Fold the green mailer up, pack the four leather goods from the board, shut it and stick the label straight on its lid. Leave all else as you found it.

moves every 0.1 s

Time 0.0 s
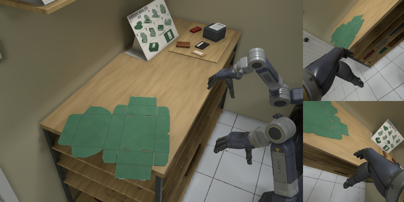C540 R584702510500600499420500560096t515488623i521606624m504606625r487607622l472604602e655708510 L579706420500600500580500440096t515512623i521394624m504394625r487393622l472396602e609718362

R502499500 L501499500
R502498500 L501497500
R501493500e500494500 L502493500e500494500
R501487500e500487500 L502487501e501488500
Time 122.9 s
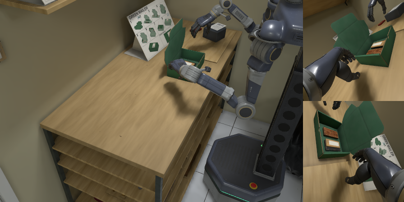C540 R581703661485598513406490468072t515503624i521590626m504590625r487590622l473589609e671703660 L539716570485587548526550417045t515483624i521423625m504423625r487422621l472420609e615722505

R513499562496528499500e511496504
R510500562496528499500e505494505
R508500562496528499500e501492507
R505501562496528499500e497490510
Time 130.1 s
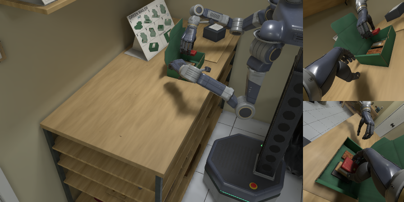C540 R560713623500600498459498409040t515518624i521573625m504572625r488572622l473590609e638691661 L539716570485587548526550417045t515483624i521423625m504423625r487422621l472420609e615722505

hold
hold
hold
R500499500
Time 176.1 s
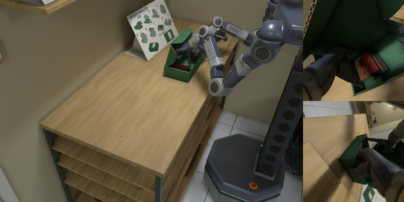C540 R573728635451586511471496404004t514536624i521556626m504555625r487552622l473551609e670714644 L545718599488598485589503455071t515512623i515394623m506456575r490460566l479461560e590712532

hold
Ri501482492m500493496
hold
hold
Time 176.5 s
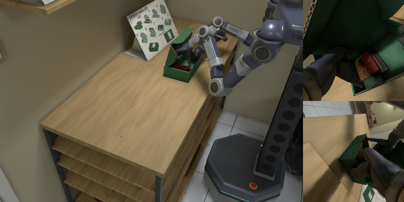C540 R572728635451586511471496404004t515536624i523555626m504554625r487552621l472551609e670714644 L545718599488598485589503455071t515512623i515394623m506456575r490460566l479461560e590712532

Ri497484493m500494497
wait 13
Rt499529487i496483492
hold
hold
hold
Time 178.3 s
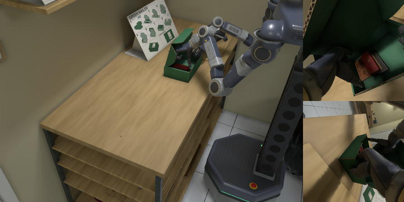C540 R573728635451586511471496404004t515536624i520556626m504554625r487552621l472551609e670714644 L545718599488598485589503455071t515512623i515394623m506456575r490460566l479461560e590712532

hold
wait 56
L499514500500500499500
Rt499528488 L497528501499500498500
L497531499e506506490
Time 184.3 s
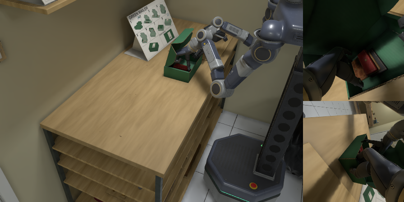C540 R573728635451586511471496404004t514536624i520556626m504554625r487552621l472551609e670714644 L544725599490598483589501455071t515512623i515394623m506456575r490460566l479461560e592714531

L499526498
L500521499
L501517499
L501509499
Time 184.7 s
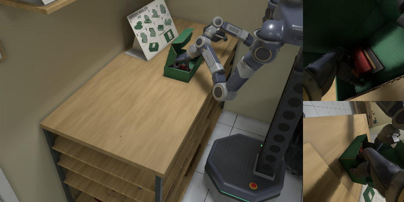C540 R573728635451586511471496404004t514536624i520556626m504554625r487552621l472551609e670714644 L544734599490598483589501455071t515512623i515394623m506456575r490460566l479461560e594716527

hold
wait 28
Lt500491501i500512502
hold
Lt500495501i500507501
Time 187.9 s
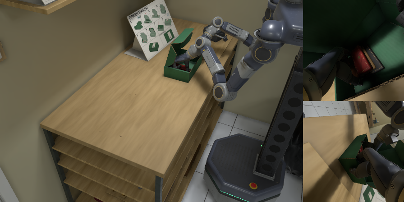C540 R573728635451586511471496404004t514536624i520555626m504554625r487552621l472551609e670714644 L544734599490598484589501455064t515508623i515401625m506456575r490460566l479461560e595716527

Lt500493502i500506502m500500499r500500499l500499499
Lt500487503i500511503m501500497r500500497l501499498
Lt500483503i500516503l501500497
Lm500500497r500500497l501500497
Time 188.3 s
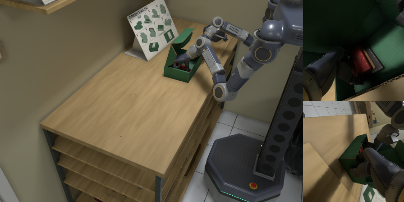C540 R573728635451586511471496404004t514536624i520556626m504554625r487552621l472551609e670714644 L544734599490598484589502455064t515507624i515400625m507456572r490460564l479461558e595716527

Lm500500497r500500497
Lm500500497r500500497l500500498
Lm500500497r500500497l500500498
L501500501
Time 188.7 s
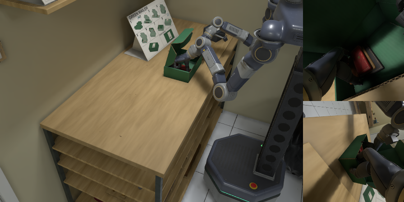C540 R573728635451586511471496404004t514536624i520556626m504554625r487552621l472551609e670714644 L544734599490598484589502455064t515507624i515401625m506456569r490460561l479461555e595716527

L502500503m500500497r500500497l500499498
L503500505
L505500507m500500497r500499498l500499498
L505500508
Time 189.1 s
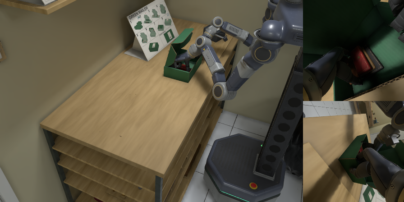C540 R573728635451586511471496404004t514536624i520555626m504554625r487552621l472551609e670714644 L545734601490598484589502455064t515507624i515401625m506456565r491460558l479460553e594715528

L504500507
L503500504m500499498r499499499l500499499
hold
hold
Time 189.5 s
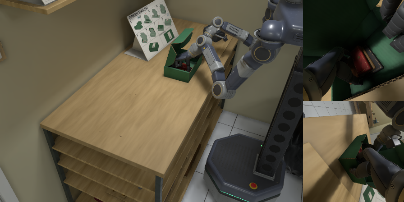C540 R573728635451586511471496404004t514536624i521556626m504554625r487552621l472551609e670714644 L546734603490598484589502455064t514507624i515400625m506455563r490458556l478458551e594715530

Rt499523491i500487495m501495498r501495497 Lt501488502i501512502r500499500
Rt499509497i500495498m500498499r500498499 Lt500495501i500505501
Rt500499500i500501500m500501500r500501500l500501500 Lt500501500i500499500r500501500
Rt500498500i499502500m500502500r500502500l500502500 Lt500502500i500498500r500501500
Rt500497500i499503500m500503500r500503500l500504500 Lt500503500i500498500
Rt500497500i500504500m500504500r500504500l500505500 Lt500503499i500498499
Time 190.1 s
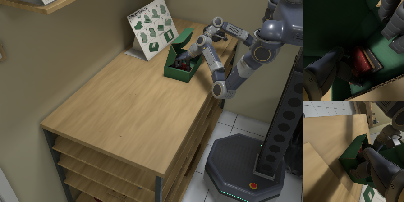C540 R573728635450586511471496404010t514533625i520559626m504557625r487555622l472554609e670714644 L546734603490598484589501455070t514511623i514396624m506455563r490459557l478458551e594715530

Rt500490500i500510500m500511500r501510500l500514501 Lt501503499i501497499m500501505r500500503l500501501
Rt500484500i501515500m500514500r501519500l499520501 Lt501501500i501497499m500502507r500501504l501502505
Ri501515500m500513500 L501499499i501496499m500502507r500501507l500501504
Rm500511500r500510500l501511500 Li500498499m500500506l500501502
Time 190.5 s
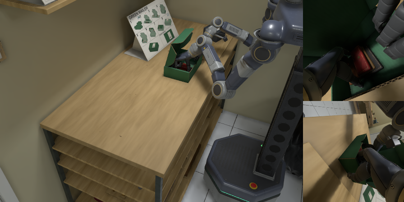C540 R572728635450586511471496404038t514519625i521573626m504571625r488572622l471573610e670714644 L546734603490598484589501455071t515513623i515395624m506457569r490460561l478460555e594715530

Rt501497500i500506499m500506500r500506500l501507500 Lm500499504r500499503l500500502
Rt501499500 Lm500499503r500500502
Ri500502499 Lr500500502
Ll500500502
hold
Ri501500501
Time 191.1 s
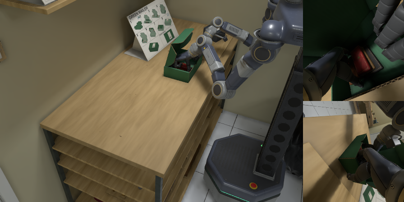C540 R572728635450586511471496404047t515516625i521579625m504577625r488578622l472580610e670714644 L546734603490598484589501455072t515513623i515394623m506457574r490460566l478460558e594715530

Ll501500501
Ri501499501
hold
Ri500498500 Ll500501501
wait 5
R501499499i500499499
L500497499
R501498499 L500486498
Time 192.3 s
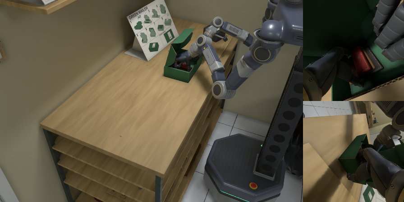C540 R573728635451586511471496404045t515516625i521576625m504577625r488578622l472580610e670714644 L546734603490598483589501455072t515512623i515394623m506457574r490460566l479461560e594715530

L500474496
R500498499 L502467495
R501497499i500501501 L504465496
R503488498502504499500 L507470496
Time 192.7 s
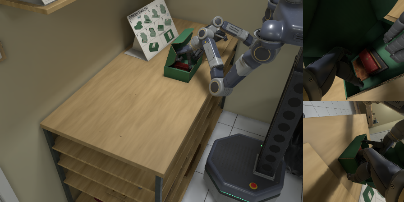C540 R573727635450586511471496404046t515516625i521577625m504577625r488578622l472580610e670714644 L546721602490598484589502455072t515512623i515394623m506457574r490460566l479461560e590712533

R507476497504507498500 L509477496
R512467497503509499500 L514484492
R517463499501510500500 L521489488
R522467507500511500500 L527492486
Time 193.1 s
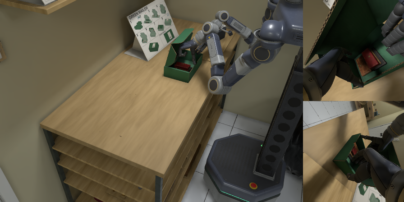C540 R577715635454586521459500409046t515516625i521577626m504577625r488578622l472580610e670713646 L552714599490598484589502455072t515512623i515394623m506457574r490460566l479461560e590712534

R525474514500512500500 L529492486
R517485512500508500500 L520495490
R506495504
hold
